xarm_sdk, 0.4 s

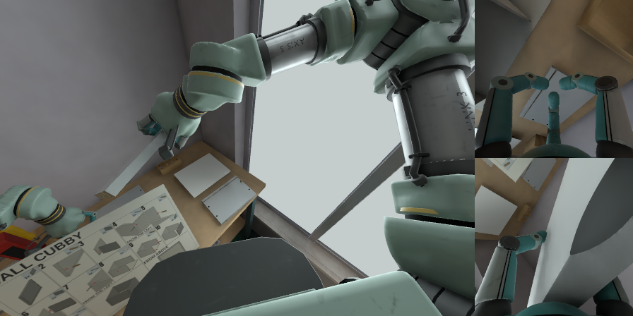R 449 125 1262, 42 64 -65, 43 49 76, 8, tips 0 -19 146, 7 6 141, -2 7 141. L 400 493 886, 0 1 -100, -17 99 1, 18, tips 0 17 132, 15 -8 133, -15 -9 133. Base. Head -10 46. Camera 105 -11 1499, 68 -12 -72, -17 -98 0
right.set_servo_cartesian([449.1, 125.3, 1261.9, 130.5, -4.0, 143.4])
right.set_gripper_position(46)
right.move_thumb(0.0, -19.0, 145.8)
right.move_index(7.3, 5.8, 140.9)
right.move_middle(-1.9, 6.9, 141.2)
left.set_servo_cartesian([400.1, 493.4, 886.5, 179.6, -0.2, -170.5])
left.set_gripper_position(108)
left.move_thumb(0.0, 17.1, 132.3)
left.move_index(14.5, -8.4, 132.6)
left.move_middle(-14.7, -8.8, 132.8)
base.move(0.0, 0.0, 0.0)
head.move(-10.0, 45.9)

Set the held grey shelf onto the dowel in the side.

right.set_servo_cartesian([428.5, 153.3, 1227.8, 132.3, -25.0, 133.6])
right.set_gripper_position(274)
right.move_thumb(0.0, 23.2, 112.1)
right.move_index(-29.2, -18.2, 96.5)
right.move_middle(30.5, -19.0, 95.4)
left.set_servo_cartesian([400.1, 493.6, 886.4, 179.6, -0.2, -170.5])
left.set_gripper_position(106)
left.move_thumb(0.0, 16.9, 131.9)
left.move_index(14.7, -8.4, 132.8)
left.move_middle(-14.6, -8.8, 132.9)
